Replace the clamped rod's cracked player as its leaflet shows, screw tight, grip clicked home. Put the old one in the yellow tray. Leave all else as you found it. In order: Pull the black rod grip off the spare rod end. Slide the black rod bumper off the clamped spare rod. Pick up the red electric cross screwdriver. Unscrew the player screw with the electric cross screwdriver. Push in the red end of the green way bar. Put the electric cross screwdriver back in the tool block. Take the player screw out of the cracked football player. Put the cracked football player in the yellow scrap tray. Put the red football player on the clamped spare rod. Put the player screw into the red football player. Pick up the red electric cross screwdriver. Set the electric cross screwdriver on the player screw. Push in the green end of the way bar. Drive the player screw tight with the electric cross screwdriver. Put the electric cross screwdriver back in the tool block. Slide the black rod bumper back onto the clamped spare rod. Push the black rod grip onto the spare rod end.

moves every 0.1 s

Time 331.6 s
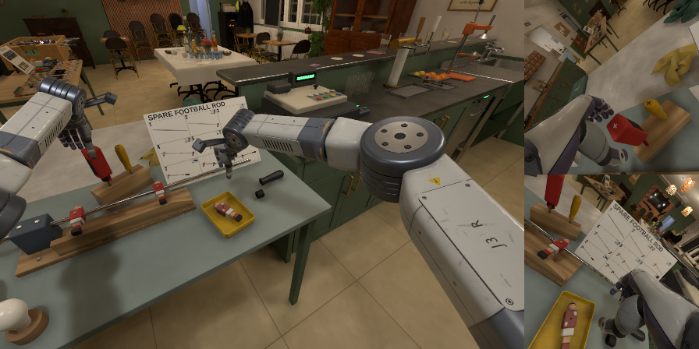C538 R470603392496600506447493585030t515516625i515578626m506543574r490540566l479539560e550543318 L362588399492600496574504433068t516495625i521412625m504412626r488411622l473410609e394557303 E502538

L510479477499514502500
L512488472498518503500
L513494469498520503500
L515495467498521503500
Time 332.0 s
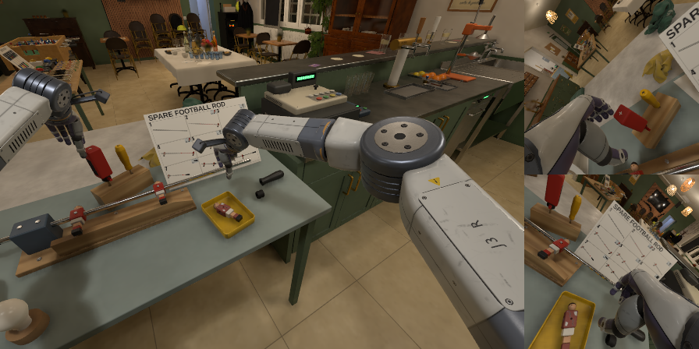C538 R470603392496600507447493585030t515516625i515578626m506543574r490540566l479539560e550543318 L366582390487599497558505419068t516495625i521412625m504412626r488411622l473410609e382559291 E502538

L515495467498521502500
L515495467498521502500
L515495467498521503500
L515496467498521503500
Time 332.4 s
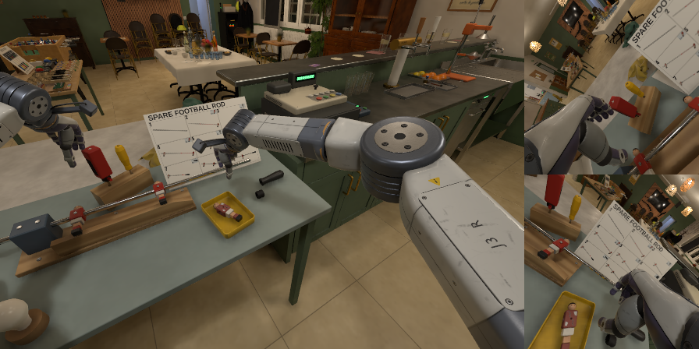C538 R470603392496600506447493585030t515516625i515578626m506543574r490540566l479539560e550543318 L372580377482598499534505406068t516495625i521412625m505412626r488411622l473410609e372560277 E502538

L515496467497522503500
L514496467497522502500
L514495468498521502500
L514495467498521503500
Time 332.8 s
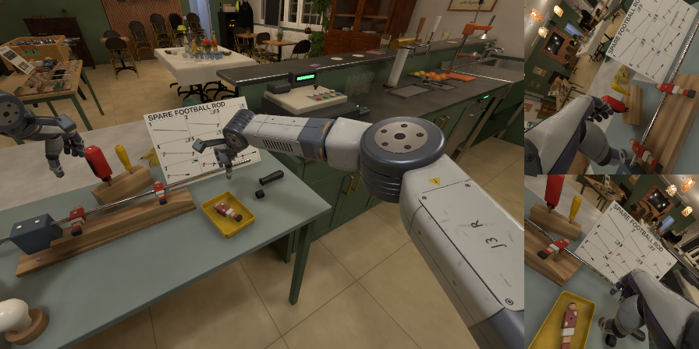C538 R470603392496600506447493585030t515516625i515578626m506543574r490540566l479539560e550543318 L378578365478598502506503400068t516495625i521412625m505412626r488411622l473410609e367558265 E502538

L514495469498520503500
L513496472498518502500
L510497479499514501500
L506498485499510501500
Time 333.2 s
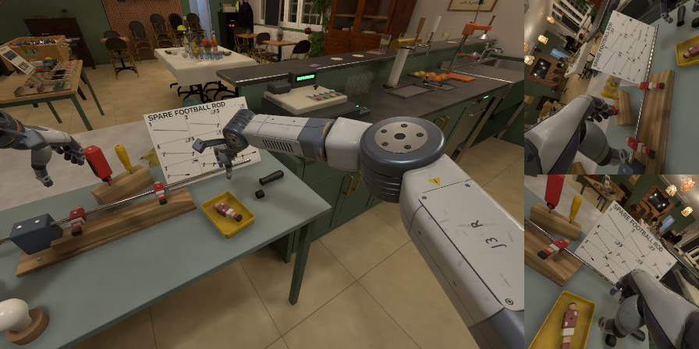C538 R470603392496600507447492585030t515516625i515578626m506543574r490540566l479539560e550543318 L382577354475597506482501402068t516495625i521412625m505412626r488411622l473410609e364556255 E502538

L503499492499506501500
hold
L501500500
hold
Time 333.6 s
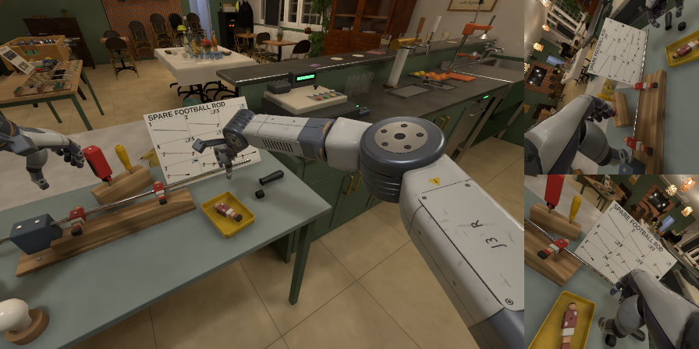C538 R470603392496600506447493585030t515516625i515578626m506543574r490540566l479539560e550543318 L383576352474596506477500403068t516495625i521412625m505412626r488411622l473410609e363555253 E502538

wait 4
L499500500
hold
hold
R501500500 L501501501
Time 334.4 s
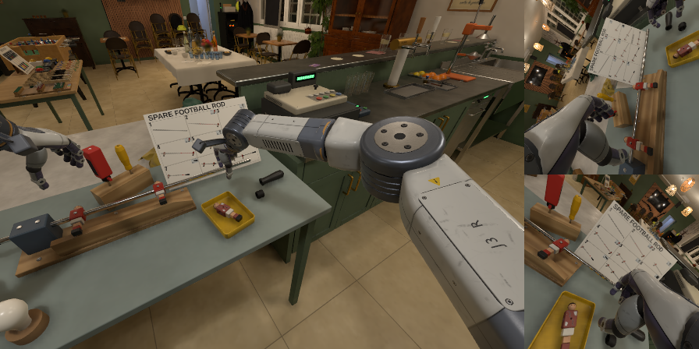C538 R470603392496600507447493585030t515516625i515578626m506543574r490540566l479539560e550543318 L383576352475597506477500403068t516495625i521412625m505412626r488411622l473410609e363555253 E502538

R502500500 B500500501
R504500500 L503500503 B500500503
R505500501500501500500 L504500504500501500500 B500500505
R507500501 L506500505 B500500506
